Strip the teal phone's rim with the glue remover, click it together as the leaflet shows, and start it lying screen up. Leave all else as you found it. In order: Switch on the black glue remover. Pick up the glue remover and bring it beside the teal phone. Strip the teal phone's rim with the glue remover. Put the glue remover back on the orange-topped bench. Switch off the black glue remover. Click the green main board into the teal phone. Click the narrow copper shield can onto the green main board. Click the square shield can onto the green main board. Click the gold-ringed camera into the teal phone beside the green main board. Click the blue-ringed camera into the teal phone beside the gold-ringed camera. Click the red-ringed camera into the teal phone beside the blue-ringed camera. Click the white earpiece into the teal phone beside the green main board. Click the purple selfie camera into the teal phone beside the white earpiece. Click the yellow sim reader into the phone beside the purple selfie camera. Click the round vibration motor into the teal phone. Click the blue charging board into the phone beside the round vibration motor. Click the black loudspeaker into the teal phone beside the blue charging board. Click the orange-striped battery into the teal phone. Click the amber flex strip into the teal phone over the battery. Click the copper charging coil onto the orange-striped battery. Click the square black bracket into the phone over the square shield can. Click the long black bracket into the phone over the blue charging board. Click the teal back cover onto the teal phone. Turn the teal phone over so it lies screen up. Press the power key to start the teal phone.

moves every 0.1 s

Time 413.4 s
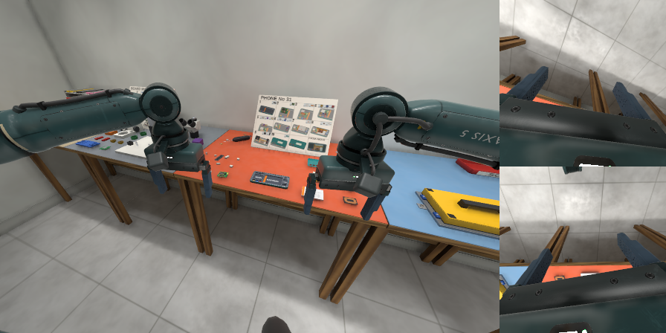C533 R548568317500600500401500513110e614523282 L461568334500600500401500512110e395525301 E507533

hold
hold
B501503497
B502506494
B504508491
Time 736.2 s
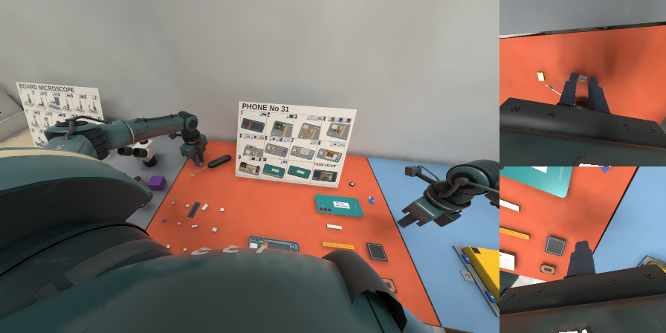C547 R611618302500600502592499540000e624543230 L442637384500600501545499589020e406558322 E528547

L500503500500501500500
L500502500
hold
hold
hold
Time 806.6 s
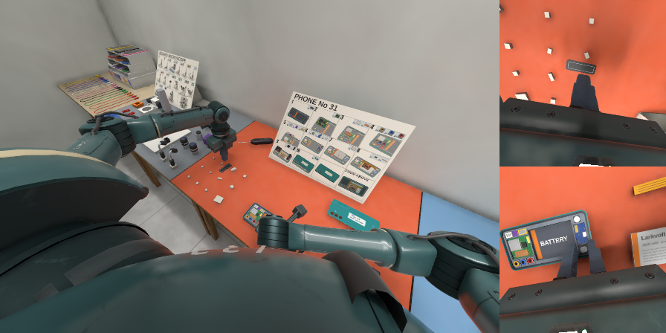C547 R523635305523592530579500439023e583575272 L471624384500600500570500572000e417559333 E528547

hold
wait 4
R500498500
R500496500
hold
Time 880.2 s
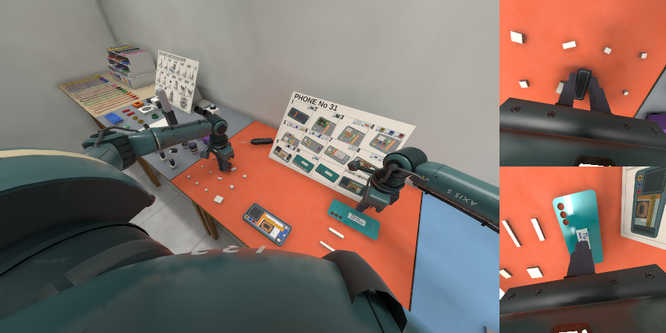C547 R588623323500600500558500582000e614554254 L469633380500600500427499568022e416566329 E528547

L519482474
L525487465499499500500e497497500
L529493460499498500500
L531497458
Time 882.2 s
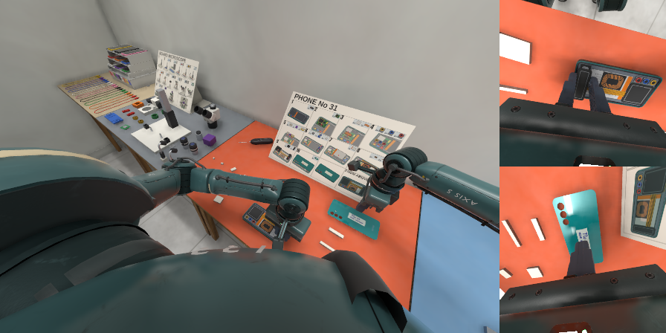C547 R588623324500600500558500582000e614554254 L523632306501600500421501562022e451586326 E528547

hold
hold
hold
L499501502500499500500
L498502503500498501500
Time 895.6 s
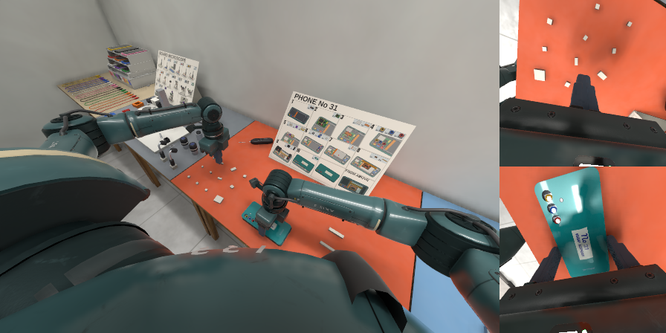C547 R515635317500600501562499579078e579568278 L468615370500600500548500588000e406555328 E528547

R501501498
R501501499
hold
hold
R500500500
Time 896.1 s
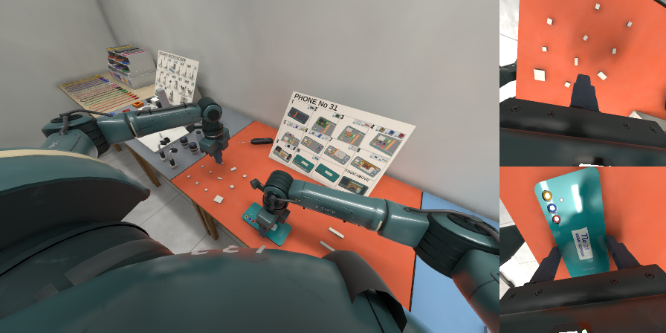C547 R516635316499600501562500579078e579568277 L468615370500600500548500588000e406555328 E528547

R500500500500500500505
hold
hold
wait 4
R500497500
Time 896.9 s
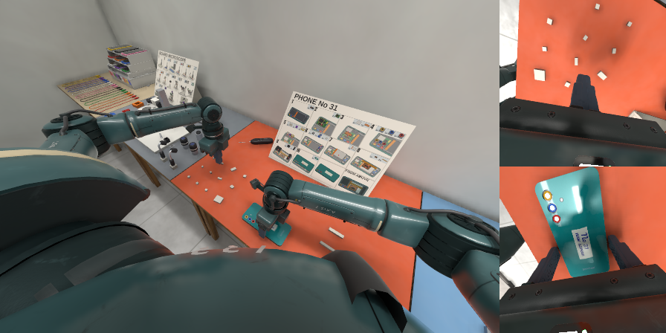C547 R516635316499600501562500579083e579568277 L468615370500600500548500588000e406555328 E528547

R500494500
R500495500
R500498500
hold
hold
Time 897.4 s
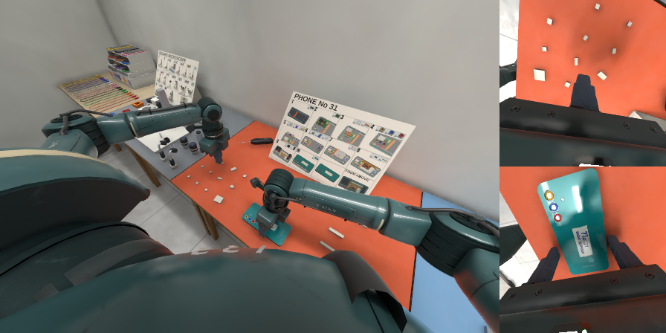C547 R516634316499600501562500579083e580567277 L468615370500600500548500588000e406555328 E528547

R500500500500500500460
R500500500500500500460
R500500500500500500460
R500500500500500500460
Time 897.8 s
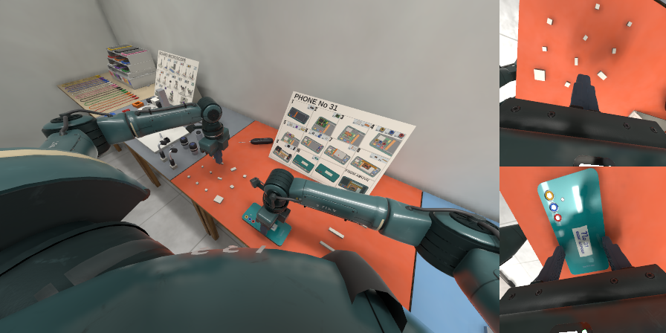C547 R516634316499600501562500579059e580567277 L468615370500600500548500588000e406555328 E528547

R500500500500500500461
hold
hold
hold
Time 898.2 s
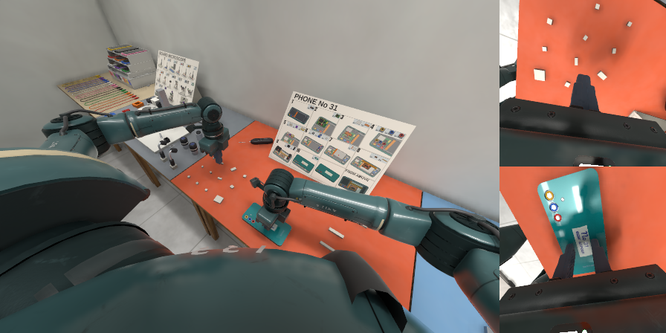C547 R516634316499600501562500579025e580567277 L468615370500600500548500588000e406555328 E528547

hold
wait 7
R498500502
R495501505
R493502506
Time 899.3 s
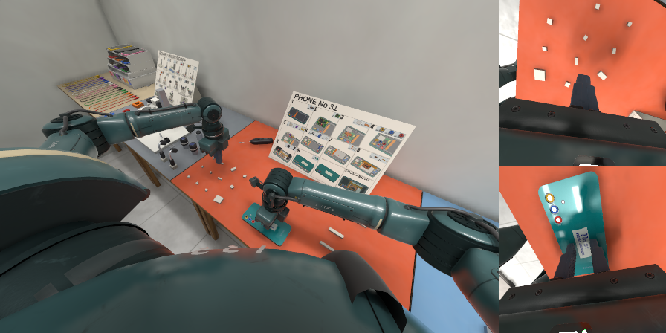C547 R515634317499600501562500579025e579567278 L468615370500600500548500588000e406555328 E528547

R493503505
R495505503
R498506501
R500506500
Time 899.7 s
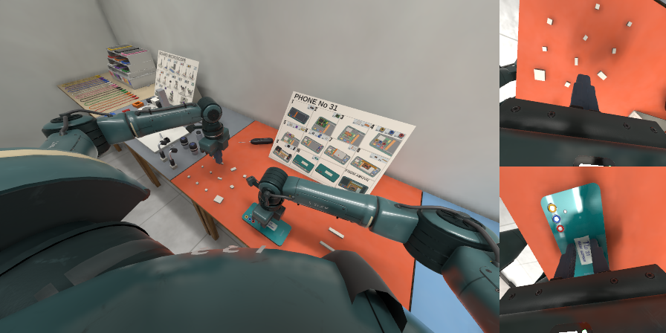C547 R513635318499600501562500579025e576568279 L468615370500600500548500588000e406555328 E528547

R500508499
R501510499
R501512499
R501513499
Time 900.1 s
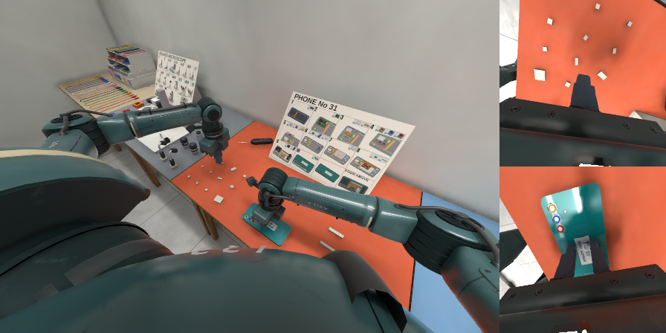C547 R513635319499600501562500579025e576568279 L468615370500600500548500588000e406555328 E528547

R501515499
R501516499
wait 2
R501504499
R501495500
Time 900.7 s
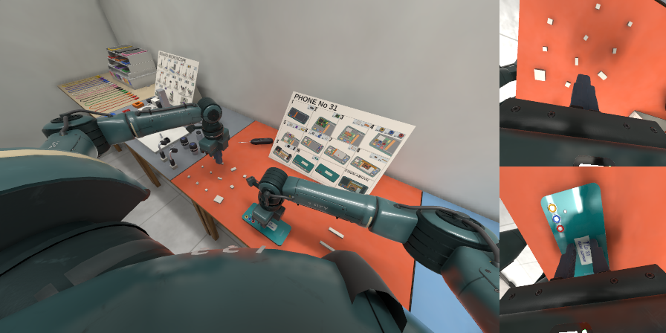C547 R513635319500600500562500579025e576568279 L468615371500600500548500588000e406555328 E528547

R500493500
R500493500
hold
hold
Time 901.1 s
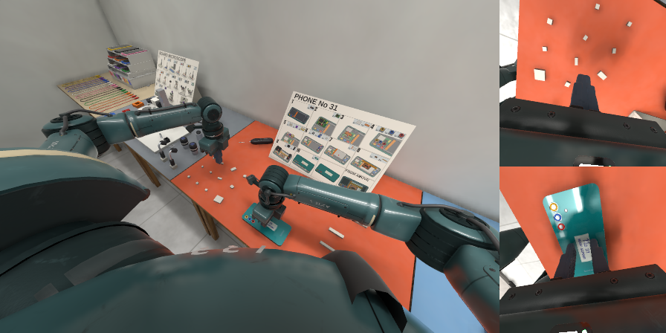C547 R513633318499600501562500579025e577567279 L468615370500600500548500588000e406555328 E528547

R500500500500500500540
R501500499500500500540
R502501499500500500540
R502501499500500500540
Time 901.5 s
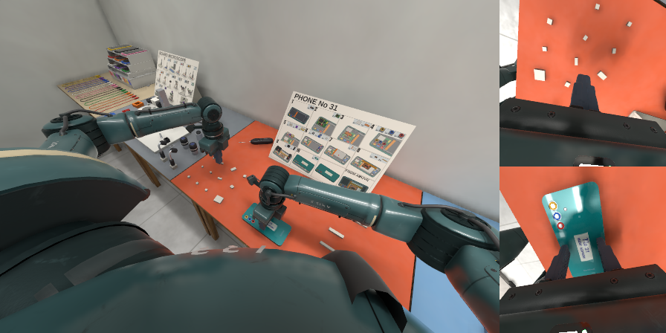C547 R513633318499600501562500579051e577567279 L468615370500600500548500588000e406555328 E528547

R502500498500500500540
R502500498500500500538
R502500499
R502500499
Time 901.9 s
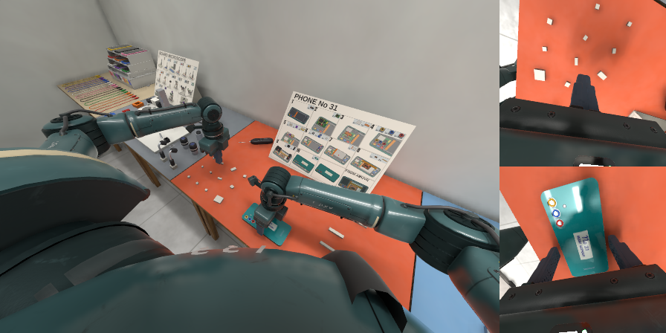C547 R514633317499600501562500579087e578567278 L468615370500600500548500588000e406555328 E528547

hold
R501501499
R500503500
R500505500
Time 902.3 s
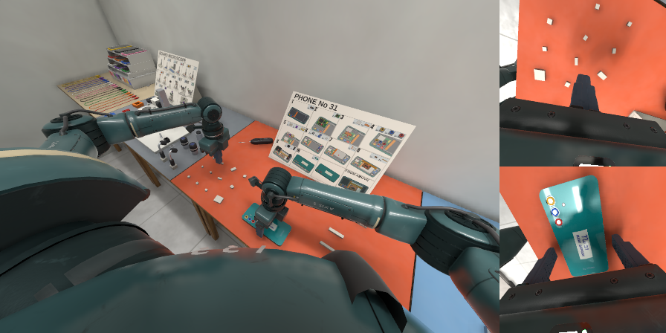C547 R514634317499600501562500579093e578567278 L468615370500600500548500588000e406555328 E528547

R500507500
R500508500
R500507500
R500505499
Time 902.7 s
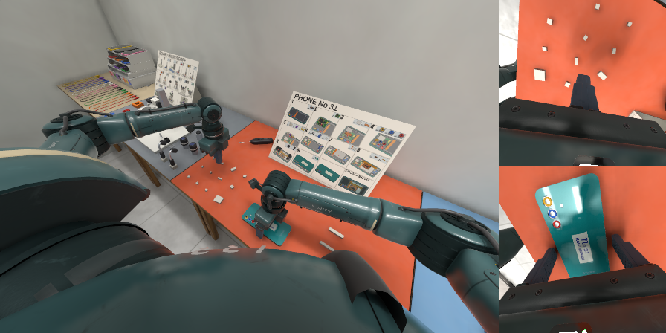C547 R515637317499600501562500579093e578568278 L468615370500600500548500588000e406555328 E528547

hold
hold
hold
R500500501500499500497
R500500501500499499496
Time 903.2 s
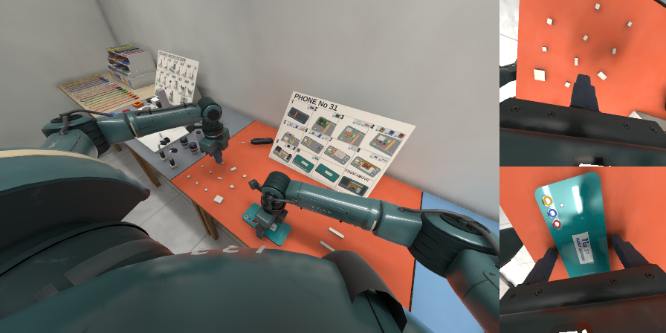C547 R515637317499600501561500579090e578569278 L468615370500600500548500588000e406555328 E528547

R500500500500500500497
hold
R500500500500500500497
hold
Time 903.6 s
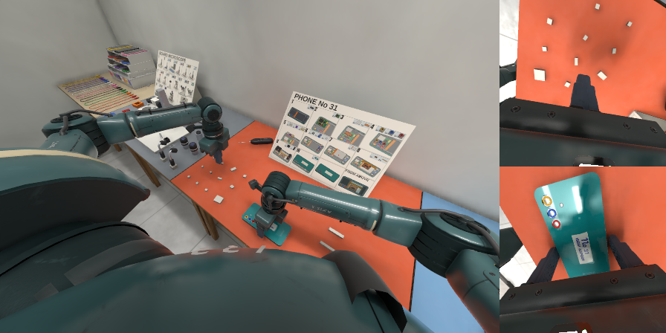C547 R515637317500600501561500579084e578569278 L468615370500600500548500588000e406555328 E528547

R500500500500500500497
hold
R500500500500500500497
hold
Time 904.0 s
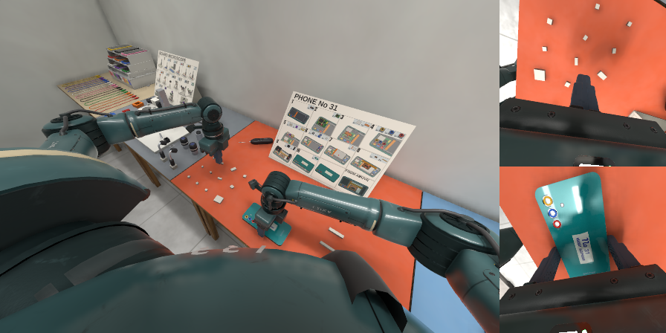C547 R515637317500600501561500579078e578569278 L468615370500600500548500588000e406555328 E528547

R500500500500500500497
hold
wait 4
R500496500 L503496497500500500540
R500492500 L506492493500500500540
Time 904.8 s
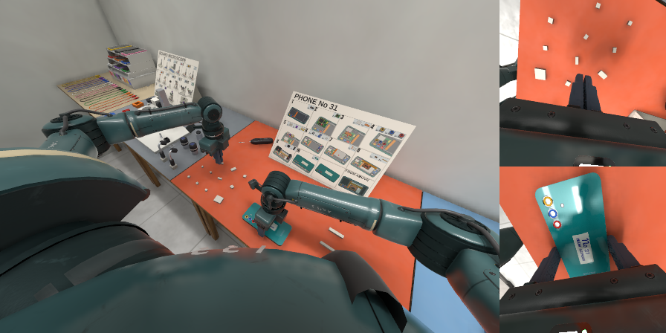C547 R515636317500600501561500579078e578569278 L468614369500600500548500588006e406554328 E528547

R500488500 L513491486498500496540
R500486500 L519493480496500492540e497496499
R499481501502500504500 L524495473493500487540
R499478501505499508500 L528494469491500484540
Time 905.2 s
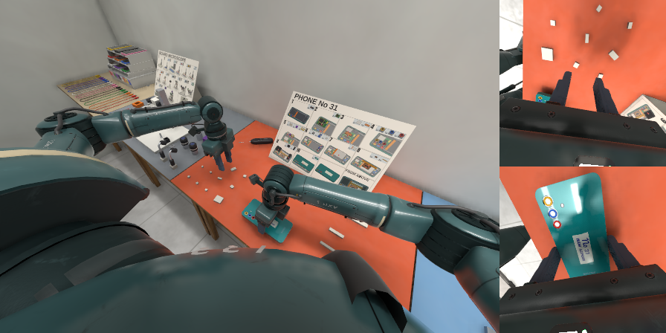C547 R514630317496600503561500579078e580566278 L477611360514599493548499588042e405553327 E528547

R500475501508499512500 L531493467490499483540
R501474500510499515500 L532493467490500483540
R504473500510498516500 L531493466490500483538
R507474499510498516500 L531493466491500483500
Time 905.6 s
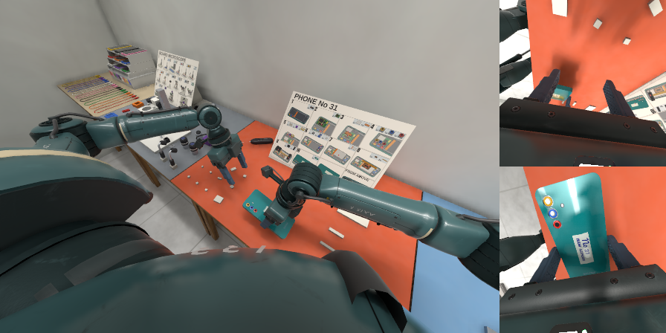C547 R515619317476596516559501581078e592565272 L490608347537591480547500588078e403555325 E528547

R508474498510498516500 L531492467491500483500
R510474497510498517500 L530492467490500483500
R510474497510499517500 L530492467490500483500
R510475497510499516500 L530492468491500483500
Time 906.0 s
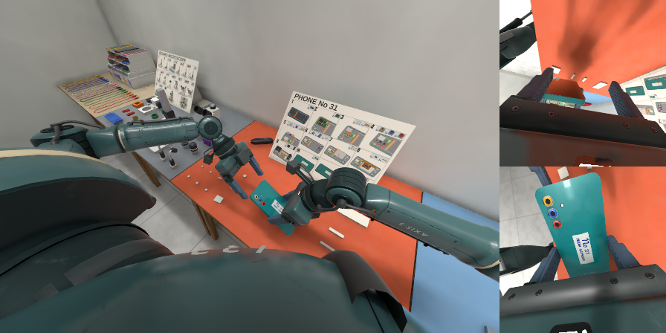C547 R519608316453584529557503582078e605566259 L503605333557576469548500588094e402558323 E528547

R509477498511498516500 L528492469491500482500e499508496
R509478498511498516500 L525492472490500482500
R508480498510499516500 L521493477490500483500
R506482498510499516500 L518493481491500483500
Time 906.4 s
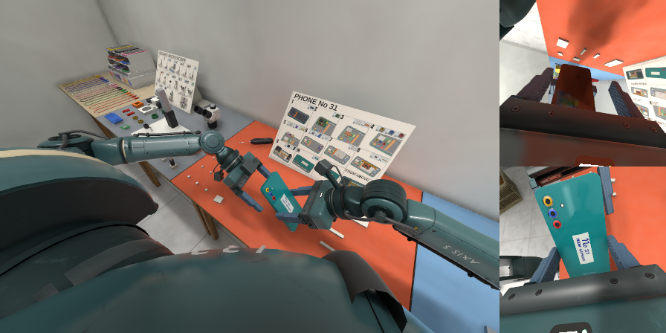C547 R523599315435566539554503584078e614568245 L513602322574554460548500588094e402562321 E528547

R505485499510498517500 L514494485491500483500
R503486499510498517500 L510494489491500483500
R503488499510498516500 L506495494491500483500
R502489499510498516500 L503495498491500483500
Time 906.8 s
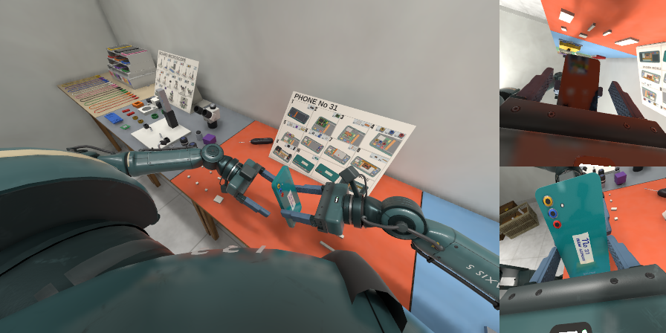C547 R525594315421542545551503586078e617572234 L517600318584529454548500588094e402569317 E528547

R500492500511498516500 L501495499490500483500
R499494501511499516500 L501495499491500484500
R498495501511499516500 L501496500492499486500
R499495500510498516500 L500497500494499489500
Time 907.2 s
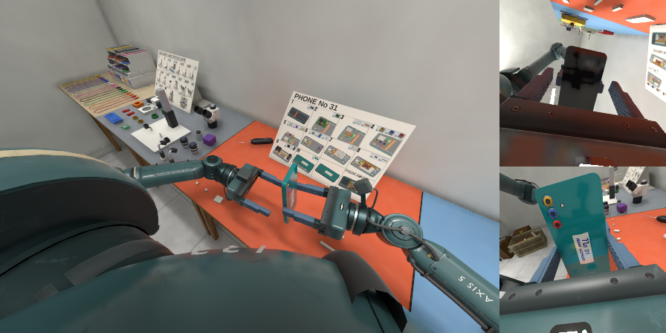C547 R524591315414516548548501587078e612583225 L517598318588505453547500588094e403578312 E528547

R499496499509498514500 L500499500497500494500e503513491
R500496500507499511500 L500499500499500497500
R499497500505500506500 L500500500
L500500500500500500500
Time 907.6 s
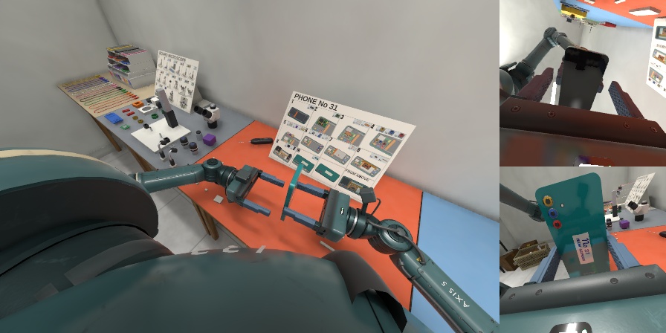C547 R524590315412500547547500588078e604593220 L517597318588500453547500588094e404582309 E528547

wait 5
R499500500
hold
hold
hold
